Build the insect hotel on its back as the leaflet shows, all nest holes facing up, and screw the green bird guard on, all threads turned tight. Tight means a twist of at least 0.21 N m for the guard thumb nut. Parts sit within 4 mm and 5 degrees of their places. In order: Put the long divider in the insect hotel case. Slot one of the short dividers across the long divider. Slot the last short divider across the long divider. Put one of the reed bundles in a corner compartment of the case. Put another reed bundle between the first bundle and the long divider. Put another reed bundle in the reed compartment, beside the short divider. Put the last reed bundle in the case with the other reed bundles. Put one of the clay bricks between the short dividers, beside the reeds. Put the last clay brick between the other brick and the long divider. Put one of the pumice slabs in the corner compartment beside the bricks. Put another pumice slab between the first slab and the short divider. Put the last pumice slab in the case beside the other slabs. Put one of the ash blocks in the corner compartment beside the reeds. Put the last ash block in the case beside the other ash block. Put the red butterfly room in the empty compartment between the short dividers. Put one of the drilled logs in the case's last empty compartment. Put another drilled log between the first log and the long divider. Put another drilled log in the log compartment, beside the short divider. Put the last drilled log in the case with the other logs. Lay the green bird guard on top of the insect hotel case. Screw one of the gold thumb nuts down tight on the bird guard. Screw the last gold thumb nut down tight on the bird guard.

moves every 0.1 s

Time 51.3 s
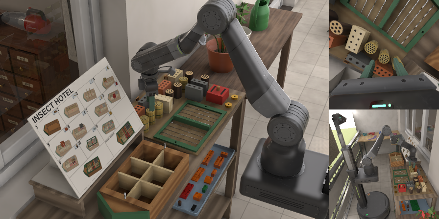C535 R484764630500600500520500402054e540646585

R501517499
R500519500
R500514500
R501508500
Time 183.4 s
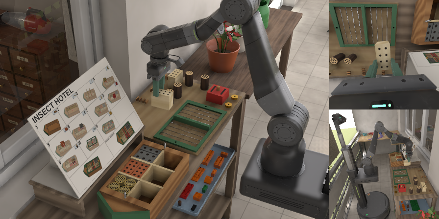C535 R493744619497600495459494409037e556635578

R502499446497500501500
R501499446497501501500
R500499446497501501500
R499499446497500502500
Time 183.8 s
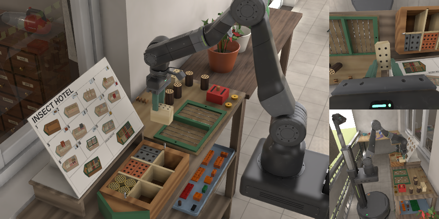C535 R492744595496600491458490410037e561631567

R498499446497500502500
R496499446497501501500
R494499446497501501500
R493499447497501501500
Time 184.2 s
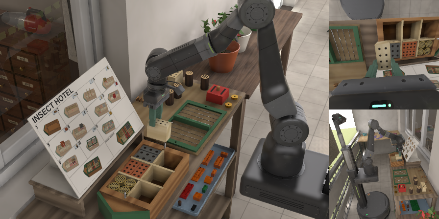C535 R490744571494599488457486411037e564629559

R492498447497500501500
R491498447497500501500
R490499447497501501500
R490499448497501502500
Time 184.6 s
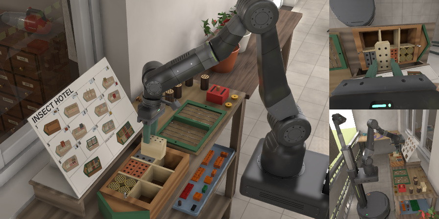C535 R485744548492598485456483412037e564629552

R489499448497500502500
R490499448497500501500
R490499447497501501500
R490500450497501501500
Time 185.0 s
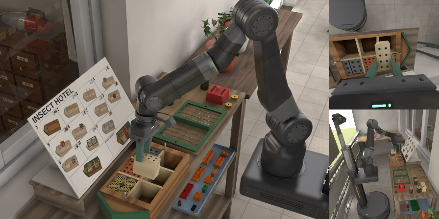C535 R481744525490598481456479413037e561631544

R492506461497500501500
R495513474498500501500
R498518488
R500518497
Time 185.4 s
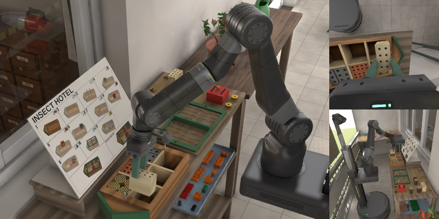C535 R478749515490597479456477413037e556634538

R500511501
hold
hold
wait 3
R502499502
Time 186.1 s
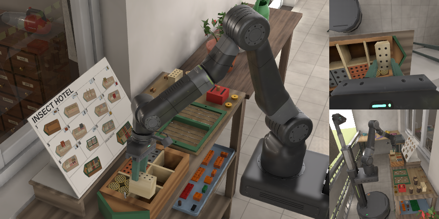C535 R478752515490597479456477413037e554635537

hold
hold
hold
hold
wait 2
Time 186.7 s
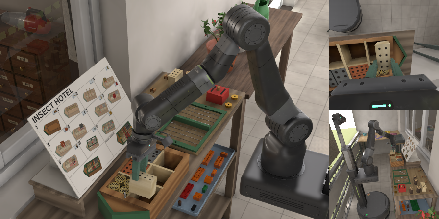C535 R478752515490597479456477413037e555635538

R502501501499500501506
R502504501
R501506501
R501507501
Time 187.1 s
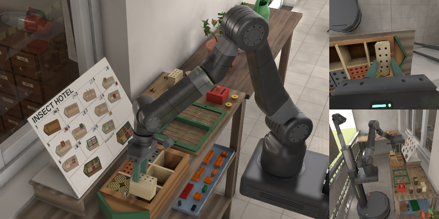C535 R479755515489597479456476413037e554635537

R501509501
R501512500
R501518500
R501524500
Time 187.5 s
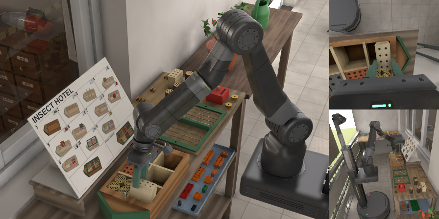C535 R479762515489597479456476413037e550637536

R501526501
R501523501
R501516501
R502509500
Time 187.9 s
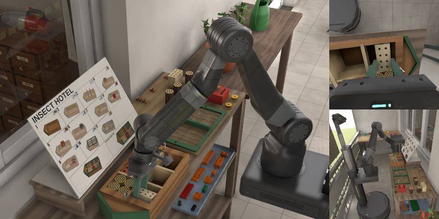C535 R478771515489597479456476413037e544642534

R502503500
hold
R501499501
hold
R501499501500500500510
R501499500500500500505
hold
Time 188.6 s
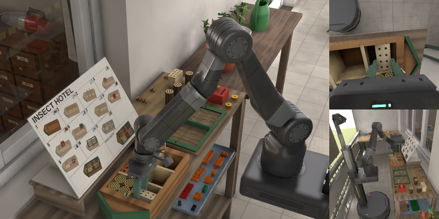C535 R479772515489597479456476413037e543642533

hold
hold
R501500501
R501499501
R501495501
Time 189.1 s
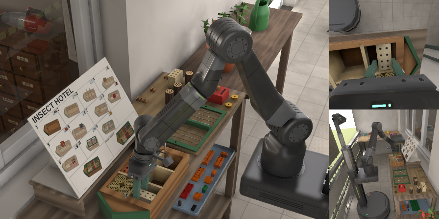C535 R479772515489597479456476413042e543642533

R501492501
R501490500
R501491500
R501494500
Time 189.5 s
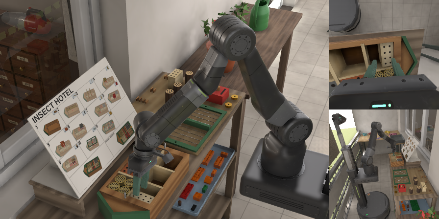C535 R479768515489597479456476413042e545641534

hold
hold
hold
R501486501
R502474505501499500512
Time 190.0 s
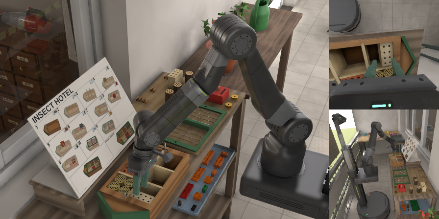C535 R478766515489597479456476413042e547639535

R505475522501495501500
R507483539502491501500
R508491549503489501500
R509497552503489502500
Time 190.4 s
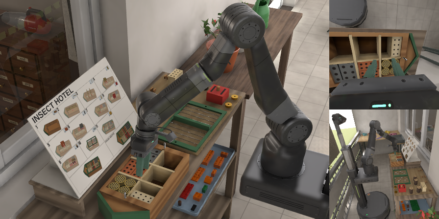C535 R481758530490597480467478408042e553635543

R510500553503488502500
R510500554503488501500
R509499554504488501500
R509500553504488501500
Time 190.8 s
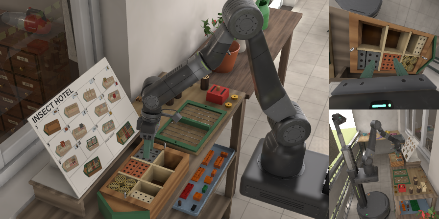C535 R485758553491598482485481403054e554633552

R510500553503488501500
R510500553503488501500
R509500553504488501500
R509500553504488501500
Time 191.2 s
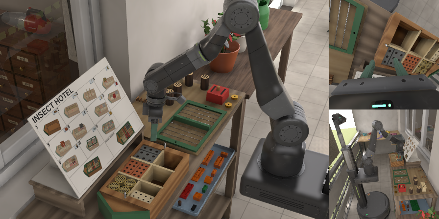C535 R488758573492598485501485401054e554633562

R510500553503488500500
R509499553503488500500
R509499553503488501500
R509500552503488501500
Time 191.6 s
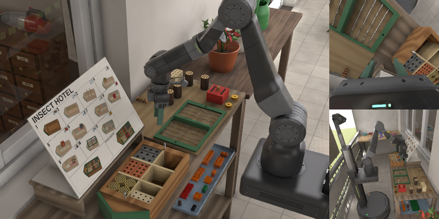C535 R493758600494599487522489403054e553635572

R509500552503488500500
R509499552503488500500
R510499553503488501500
R510500553503488501500
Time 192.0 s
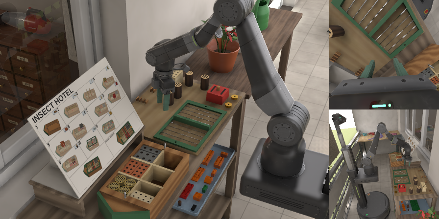C535 R497758623495599490540493409054e552638583

R509500552503488500500
R509500552503488500500
R509499552503488500500
R509499552503488500500
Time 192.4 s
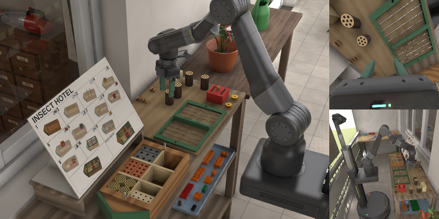C535 R501758647496600493557496418054e550643595

R509499551503488500500
R509499551503488500500
R509499552503488499500
R509500552503488499500
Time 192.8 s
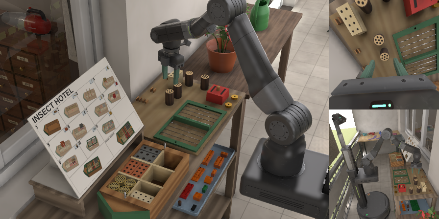C535 R505758670498600496571498430054e549650607

R509500552503488500500
R509499551502488500500
R509500551502488499500
R508503548503489499500
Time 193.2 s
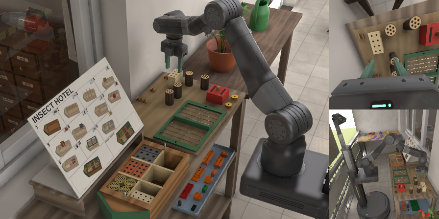C535 R509759694500600498583499444054e549661620

R506511534502492500500
R504518518501495500500
R502513507
hold
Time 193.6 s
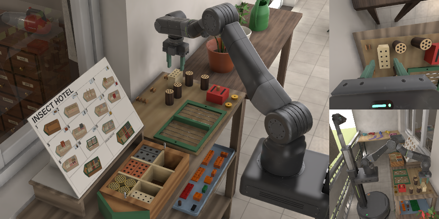C535 R510765704500600499588499452054e548670627

hold
hold
hold
hold
R500499497
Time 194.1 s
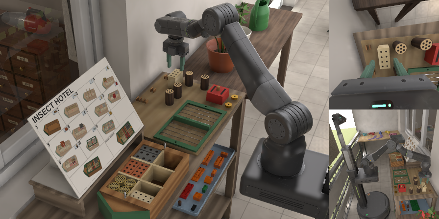C535 R511764704500600500587500451054e548669627

R499499496
hold
hold
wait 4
R501508499
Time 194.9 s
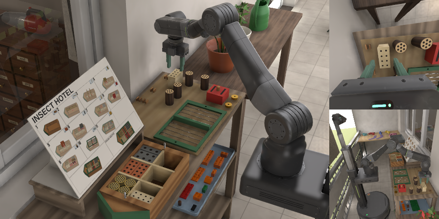C535 R510764704500600500587500451054e548669627

R501516499
R501518499
R500514499
R500508498
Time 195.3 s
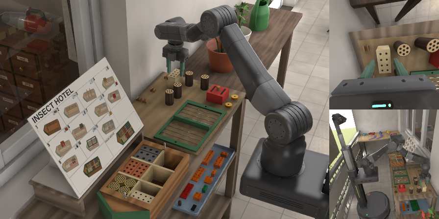C535 R510771704500600500587500451054e547672629

hold
R501498499
R501498499501500500460
R500499499500500500460
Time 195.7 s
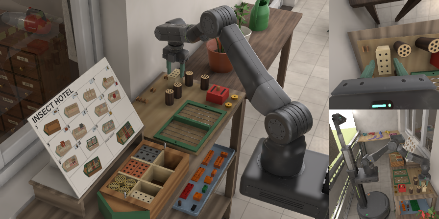C535 R510772704500600500587500451054e546672629

R500499499500500500460
hold
R501498499500500500461
hold
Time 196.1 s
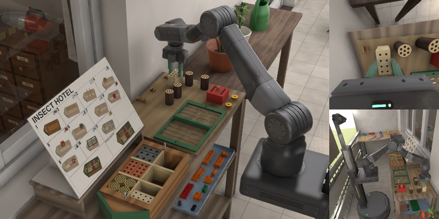C535 R510773704500600500587500451037e546672629

hold
hold
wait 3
R500485498
R500470498
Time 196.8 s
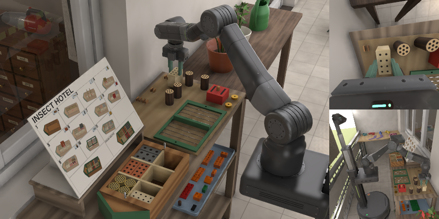C535 R510768704500600500587499451037e547671628

R501457499
R501450497
R499450489500502500500
R497456479500505500500
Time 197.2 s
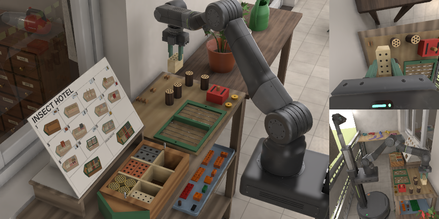C535 R510750702500600500587500450037e550663623

R496474464500508500500
R495490452500511500500
R494497446500513500500
R493498446500513500500
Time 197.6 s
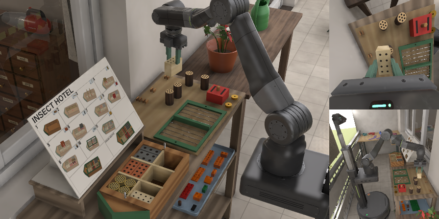C535 R507744680500600500576500435037e553650610

R494499446500512500500
R494499446499512500500
R494499446499513500500
R494499446500513500500
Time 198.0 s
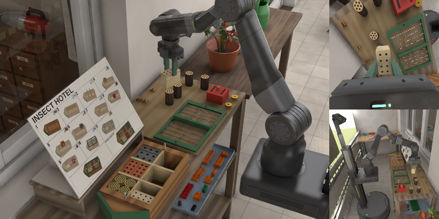C535 R504744657500600500562500422037e555641596

R494499446500512500500
R494498446500512500500
R494498446499512500500
R494499446499512500500
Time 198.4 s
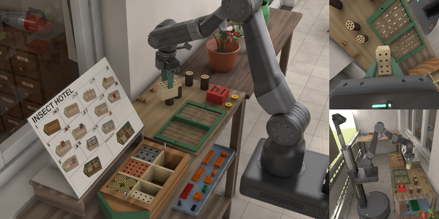C535 R501744633500600500546500411037e558635582

R494499447499513500500
R493499447500513501500
R494499447500512500500
R494499447499512500500
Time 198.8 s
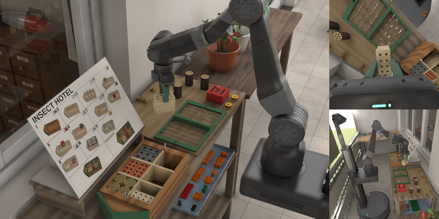C535 R498744613500600501531501405037e561631571

R494499447499513500500
R494499447499513500500
R494499447500512500500
R494499447500512501500
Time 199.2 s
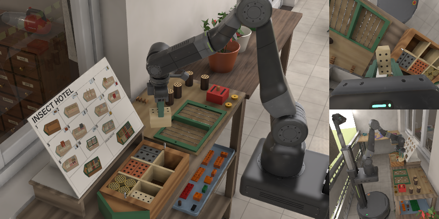C535 R494744586500600501509501400037e563629562

R494499447499513501500
R494499447499513500500
R494499447499512500500
R493499447499512500500
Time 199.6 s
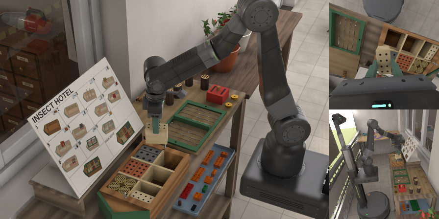C535 R492744566500600501492501400037e564629554

R493499447499513500500
R493499447499513500500
R494499447500512501500
R494499448500512501500
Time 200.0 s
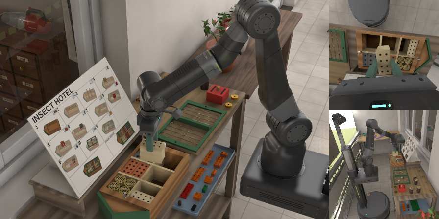C535 R488744539500600501471501404037e563630545

R493499448499513500500
R494500451499512500500
R495507462499509500500
R497515477499506500500
